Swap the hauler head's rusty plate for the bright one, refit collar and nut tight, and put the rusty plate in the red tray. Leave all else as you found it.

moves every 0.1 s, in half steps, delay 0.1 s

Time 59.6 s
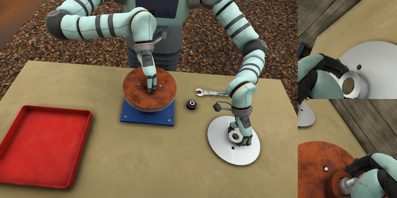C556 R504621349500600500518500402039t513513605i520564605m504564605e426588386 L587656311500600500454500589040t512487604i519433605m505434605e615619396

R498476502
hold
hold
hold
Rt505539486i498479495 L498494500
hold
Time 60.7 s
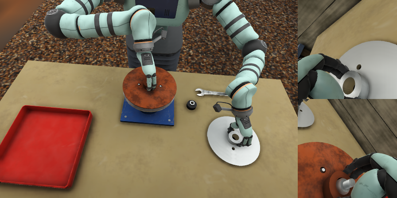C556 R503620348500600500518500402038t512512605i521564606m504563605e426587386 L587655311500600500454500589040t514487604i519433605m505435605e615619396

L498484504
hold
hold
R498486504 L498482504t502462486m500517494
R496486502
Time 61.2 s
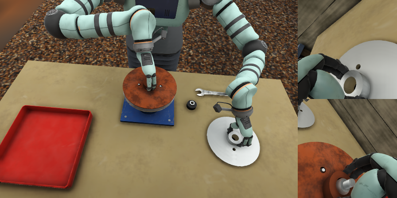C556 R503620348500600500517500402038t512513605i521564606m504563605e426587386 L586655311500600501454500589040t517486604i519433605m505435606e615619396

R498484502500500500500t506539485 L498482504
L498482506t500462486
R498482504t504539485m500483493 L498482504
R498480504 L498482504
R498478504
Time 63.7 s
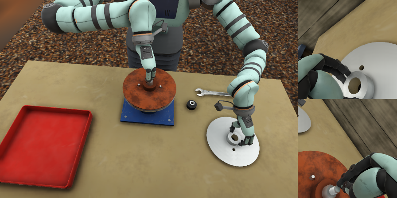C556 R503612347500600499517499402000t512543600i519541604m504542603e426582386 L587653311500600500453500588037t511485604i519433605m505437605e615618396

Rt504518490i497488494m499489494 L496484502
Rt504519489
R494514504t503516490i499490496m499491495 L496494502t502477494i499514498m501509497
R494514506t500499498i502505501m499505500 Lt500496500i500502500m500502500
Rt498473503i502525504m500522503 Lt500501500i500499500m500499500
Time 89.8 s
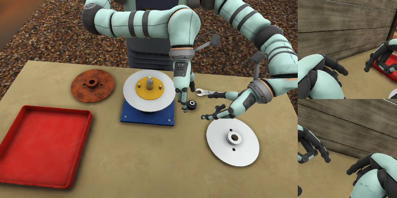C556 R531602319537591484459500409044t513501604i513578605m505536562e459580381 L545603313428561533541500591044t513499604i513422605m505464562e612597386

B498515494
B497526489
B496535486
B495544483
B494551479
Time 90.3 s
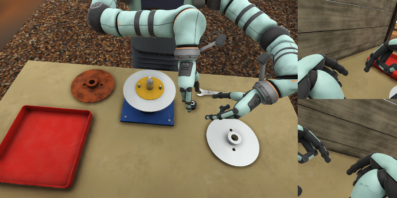C556 R536602319537591483456501410044t513501604i513578605m505536562e467580383 L549603313429562535544500590044t513499604i513422605m505464562e620597384

B493557476
B492562475
B492565474
B492566473
B493565474
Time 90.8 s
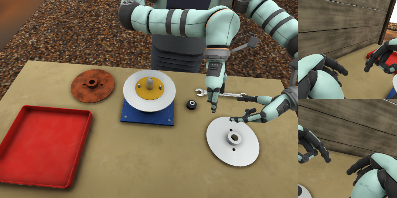C556 R557602318535591479447500415044t513501604i513578605m505536562e496580389 L569603311433561542553500585044t513499604i513422605m505464562e648597373

B493563475
B493559476
B493553478
B494546481
B496538485
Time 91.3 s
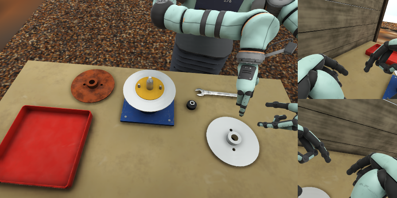C556 R575602315532591476440500420044t513501604i513578605m505536562e519580392 L587603307437561548560500580044t513499604i513422605m505464562e670597362

R493498504 B497529489
B498518493
B499507497
hold
hold
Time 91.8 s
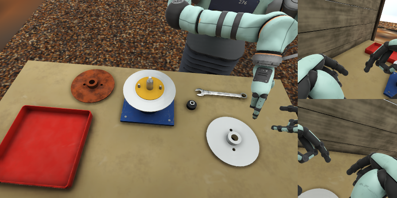C556 R581603314532592475437500422044t513501604i513578605m505536562e526580392 L593603304438561550563500578044t513499604i513422605m505464562e676597358

hold
hold
hold
hold
hold
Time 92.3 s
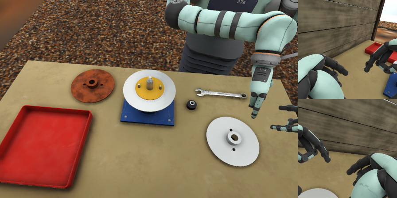C556 R581603314532591475437500422044t513501604i513578605m505536562e526580392 L593603305438561549563500578044t513499604i513422605m505464562e676597359

hold
hold
R499526503 L497528505
R501560502 L497560505
R500584500 L495582504
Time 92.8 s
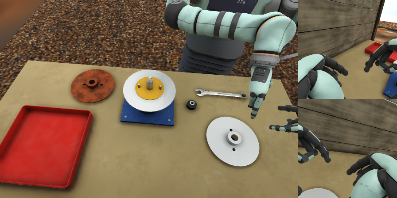C556 R581607314532591475437500422044t513501604i513578605m505536562e526584392 L592607305438561549563500578044t513499604i513422605m505464562e676601359

R498594501 L491594505
R499600503 L491600505
R499598503 L492598507
R499586503 L494586506
R499568503498500501500e506532504 L496570506
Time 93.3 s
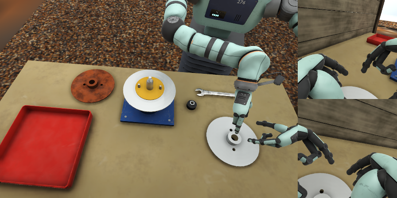C556 R581634313532591475437501422044t513501604i513578605m505536562e526599393 L590634306438561550563500578044t513499604i513422605m505464562e673615363

R499536503 L497538505
hold
hold
hold
hold
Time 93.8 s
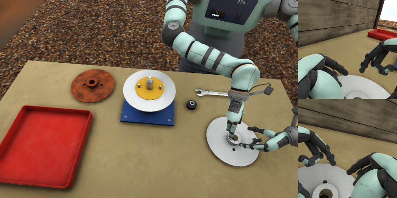C556 R581641313532591474437500422044t513501604i513578605m505536562e526601393 L590642306438561549563500578044t513499604i513422605m505464562e673618363

R499498503
hold
L497496503
hold
hold
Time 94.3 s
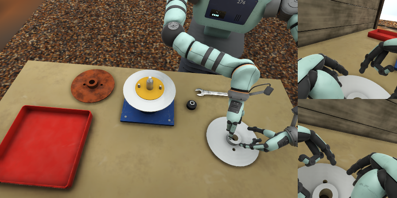C556 R581641313532591474437500422044t513501604i513578605m505536562e526601393 L589642306438561549563500578044t513499604i513422605m505464562e673618363

hold
R506518500 L497518509
R511540496500498500500 L492542515
R511548496 L492550515497498499500
R508546499 L495546510
R503534501 L498534507
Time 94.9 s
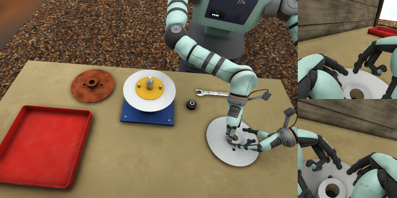C556 R583650312532591475438500422044t513501604i513578605m505536562e530606394 L588651308438562548562500578044t513499604i513422605m505464562e672623366

R499522504 L497522505
R499510503 L497510503
R499500503 L499500503500500500500
hold
Rt500504500i500497500 Lt500497500i500503500
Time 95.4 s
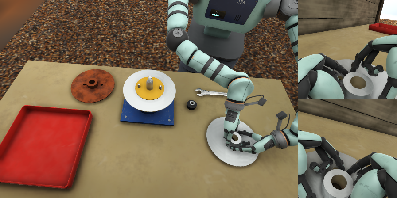C556 R583655312532591475438500422044t513501604i513578605m505536562e531608394 L588656308438562548562500578044t513499604i513422605m505464562e670625366

Rt500506500i500495500 Lt500495500i500505500
Ri500495500
Rt500505500i500495500 Lt500496500i499505500
Rt500505500i500495500 Lt500496500i499505500
Ri500495500 Li500505500
Rt500504500i500495500 Lt500496500i500505500
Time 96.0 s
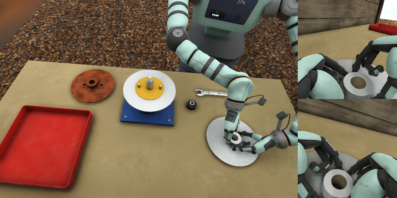C556 R583655312532591475438500422032t513508604i513570605m505536562e531608394 L588656308438562548562500578034t513493604i512429605m505464562e670625366

Rt500504500i500495500 Lt500496500i500505500
Rt500504500i500501500 Lt500496500i500505500
Rt500504500i500501500 Lt500496500i500499500
Rt500501500i500499500 Lt500496500i500499500
Rt501514498i501483498m500500499 Lt500501500i500501500
Rt502528493i503469492m500500497 Lt501487498i502516497m500500499
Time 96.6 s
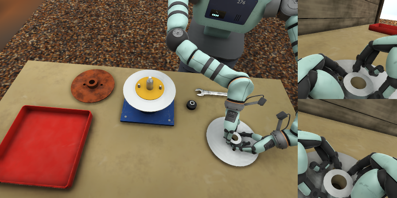C556 R583655312532591475438500422028t512512604i513569605m505536562e531608394 L588656308438562548562500578028t512488604i512431605m505464562e670625366

Rt504537487i505461486 Lt503473493i504531492m500500498
Rt504537487i506464487m500500497 Lt504462487i505539486m500500497
Rt504539485i507464486m500500497
R501496502499498498500 Lt506464486i505538484m500500497
Rt504539484m500500497
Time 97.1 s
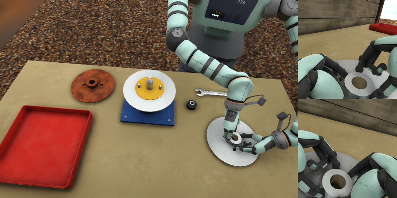C556 R583655312532591475438500422022t513515604i512563605m505537558e531608394 L589656308438562548562500579021t511483604i513435605m505464559e670625366

R503496501 L494496508m500500497
hold
Rm500500498
L494498508m500500498
R502498499
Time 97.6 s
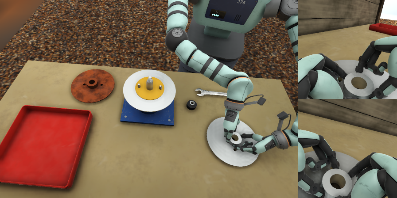C556 R583655312532591475438500421021t512516604i511563605m505537555e530608394 L589655308438562548562500579020t510482604i511436605m505464556e671625366

Rt504538485m500501498
Lm500499498
R503496501 L492496509
R503494501 L492494509
R503492501 L492492509
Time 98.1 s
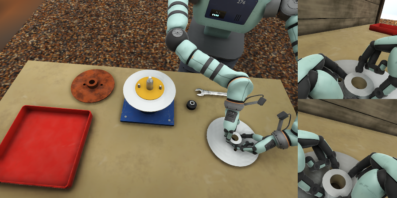C556 R583655312532591475438500421022t511516604i511563605m505538553e530608394 L589655308438562548562500579020t510482604i511436605m505463553e671625366

R503490501 L492490509
R503488501 L494488508
R503486501 L494488508t509466487m500499500
R503484503 L492486509
R503482503 L493482511
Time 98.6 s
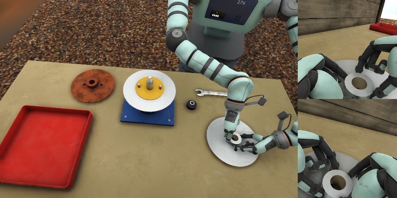C556 R583655312532591475438501422021t508516604i511563605m505538553e530607394 L589655308438562548562500579020t510482604i511436605m505463553e671624366

R503480503t510537485 L493480511
R503480503 L493480511
R505480503 L492480509
R505480503 L492480509
R505482503t513538485
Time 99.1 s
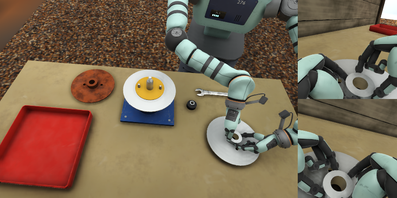C556 R583652312532591475438500422021t506516604i511563605m505538553e530606394 L589653308438562548561500579019t511481604i511437605m505462553e672623366

L493488511
hold
hold
R505490503 L491490511
R507488502 L489488512
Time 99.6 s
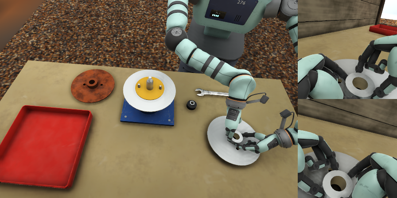C556 R583651312532591475438500421021t507516604i511563605m505538553e530606394 L589652308438562548561500579019t510481604i511437605m505462553e672623366

R505480503500498500500t514538485 L488480515501498502500e498490494
R505470503500494500500t509537486i506464485 L488470515501496502500t506466486
R503458503499490498500 L489460516500494500500
R502450506499488498500e488474496 L487450519500492500500
R500436506499484498500 L485438518501488502500
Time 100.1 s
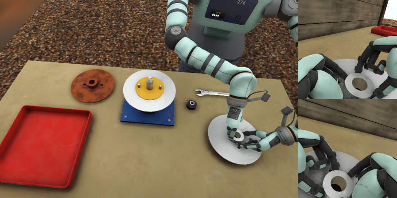C556 R583648312533592477441501419022t506516604i512563605m505538553e528604394 L588648308437562546558499581019t509481604i511437605m505462553e675620366

R500428506499482498500 L486428520501486502500
R499422509499480498500 L484424522499484503500
R498420511499478498500 L480420523499484503500
R492420515499476498500 L475422527501484502500
R487422519499476498500 L473422532501482502500
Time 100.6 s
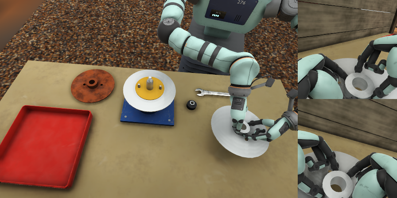C556 R581632313536592482453501412021t505516604i513563605m505538553e521596394 L587632310430563535545499590019t508481604i511437605m505462553e684610365

R483426525499476498500 L467426539501480502500
R477432531499474498500 L462430543501480502500
R472438537501474497500e453476518 L455438547501482502500
R467442541501474497500 L450446553501482502500
R464450544499476498500 L447452556499480503500
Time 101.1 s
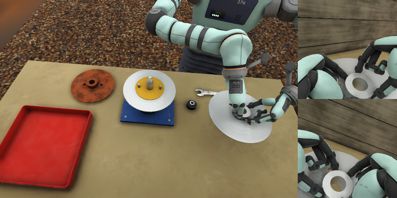C556 R572614320540591491474502403021t505517604i513563605m505538553e505588399 L579615319425563520524498597019t508481604i512437605m505462553e685597362

R463456546499476498500 L443458557499482503500
R462464549501476497500 L441464558501484502500
R460468549501478497500 L441468558501484502500
R460470551501478497500 L441470558499484503500
R462472551502478499500 L443472557498484501500
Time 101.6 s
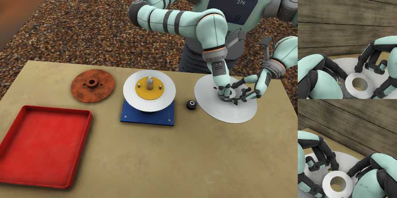C556 R559607332541591499493502400021t505517604i513563605m505538553e491587408 L566607332422562505505497600019t508481604i512438604m505462553e672597357

R467474545500480500500 L450474551498486501500
R474476541501482497500 L456478544501488502500
R484480533501484497500 L463480536501492502500
R492482526502488499500 L472482529499494503500
R501486516
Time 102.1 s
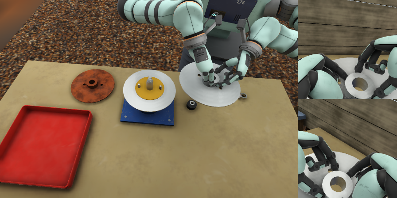C556 R549603341541591505506503400021t505517603i513563605m505538553e483587416 L555604342422563495492497600019t508482604i512438604m505462553e657595354

R510488509
L493490504
hold
R511490507499496498500
B500496503
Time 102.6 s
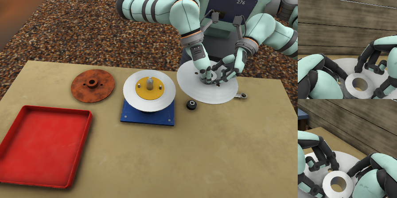C556 R548603342541591506507503400021t504517603i513563605m505538553e482587416 L554603343422562494490497599019t508482604i512438604m505462553e656595354

B499489507
B498481512
B498474517
B498467522
B498460527
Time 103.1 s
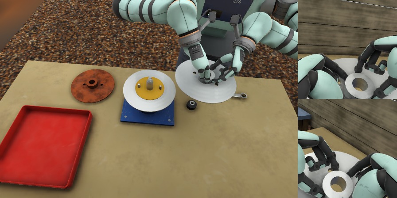C556 R545603343540591508512503401021t504517603i513563605m505538553e475587415 L552603344422562491486497599019t508482604i512438604m505462553e651595361

L491492505 B497453531
B497448535
B497443538
B497439540
B497435543
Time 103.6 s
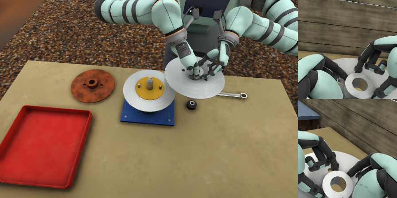C556 R537603346539591512523503403021t504517603i513563605m505538553e460587409 L543603348424562482475497597019t508482604i512438604m505462553e642595375

B497432545
B497430546
B497429546
B498429547
B498431546
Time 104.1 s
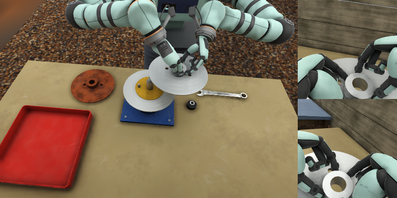C556 R524603349537591519539503408021t504517603i513563605m505538553e437587398 L529603352428562469459497591019t508482604i512438604m505462553e622595395

B497433545
B497435543
B497438541
B497442538
B497447535
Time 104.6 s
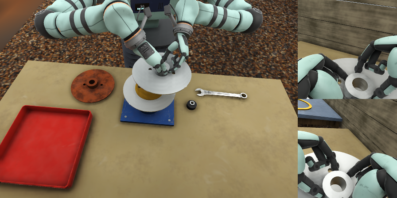C556 R509603349533591525556503417021t504517603i513563605m505538553e414587380 L514603353435562456443497582019t508482604i512438604m505462553e596595414

B497452532
B498458528
B498465523
B498473518
B499480513
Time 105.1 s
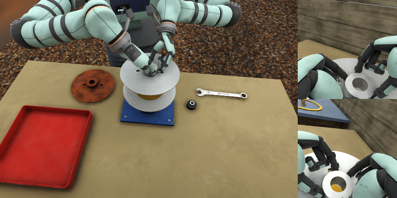C556 R501603347530591528564503423021t504517603i513563605m505538553e405587371 L506603352440562450435497576019t508482604i512438604m505462553e583595420

B499488508
hold
hold
hold
hold
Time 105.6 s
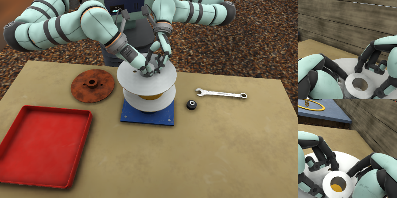C556 R500603347529591529566503425021t504517603i513563605m505538553e403587368 L504603352441562449433497574019t508482604i512438604m505462553e579595422

hold
hold
R507494511502498501500 L494494500500504500500
R513498511504498501500 L500496500504504501500
R515502511506500500500 L503502499504504501500
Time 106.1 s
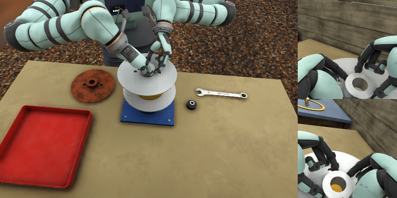C556 R500603347529591530565504424021t504517603i513563605m505538553e403587368 L504604352441563450433497574019t508482604i512438604m505462553e580595422

R515506511506500500500 L503506499504504501500
R513510511504498499500 L501510498504504501500
R509512511504498499500 L496512499
R507512511 L494512500
R506508513 L494510500
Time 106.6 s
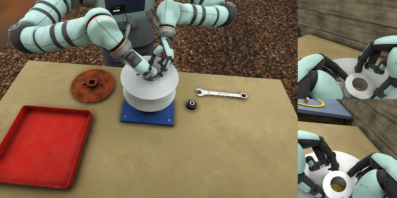C556 R502608347529590533564508424021t504517603i513563605m505538553e405589367 L506608351440565453434493575019t508482604i512438604m505462553e581597424

R506504513 L494506500
R506500513 L494502500
R504496512
hold
hold
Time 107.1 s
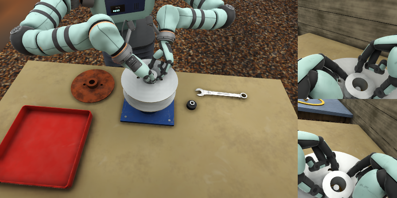C556 R502611347529590533564508424021t505517603i513563605m505538553e404591367 L507611351440565453434493575019t508482604i512438604m505462553e581599424

R506496513 L494496500
R508502513501498498500 L494502500500504500500
R508504513 L494504500
R506504513 L494504500
R506504513 L494504500
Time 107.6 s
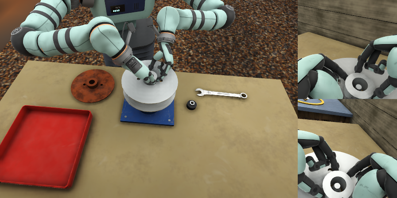C556 R502613347529590533564508423021t504517603i513563605m505538553e404592368 L507613351440565454435492575019t508482604i512438604m505462553e581600425

R506504513 L494504500
R506504513 L492504499
R506504513 L491504501
R506504513 L493504502
R506504513 L494506500497502501500
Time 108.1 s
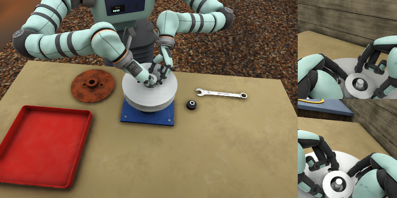C556 R502617347529590533564508423021t505517603i513563605m505538553e404595368 L507617351440565454435493575019t508482604i512438604m505462553e581603425

R504504512 L492506499
R504504512 L492504499
R506504513 L492504499
R506504513 L493504502
R506502513 L493502502
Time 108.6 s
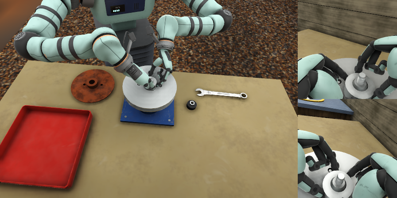C556 R502621347529590533564508423021t505517603i513563605m505538553e404597368 L507621351440565454434492575019t508482604i512438604m505462553e581606426

R506500513 L492500499
R504498512 L492500499
R504500512 L492500499
R503498509 L494498500
R502498507t508528492i503471491 L497498501t505473491i505527491
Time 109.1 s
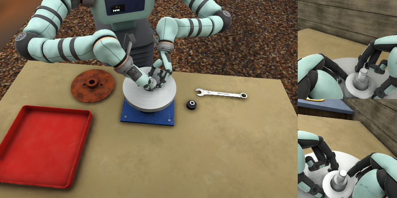C556 R502622347529590533564507423021t505517603i513563605m505538553e403598368 L507622352440565454435493575019t509482604i512438604m505462553e581607427

R501496504t503510498i501490498 L499496502t501491498i501510498
Rt499500500i500501500 L499496504t499500500i500499500
R501496504t499499500i501502500 Lt499501500i499499500
R499494504t500499500i501502500 L499492504t500502500i500498500
R497480503t500498499i501502500 L501480504t500502500i500498500
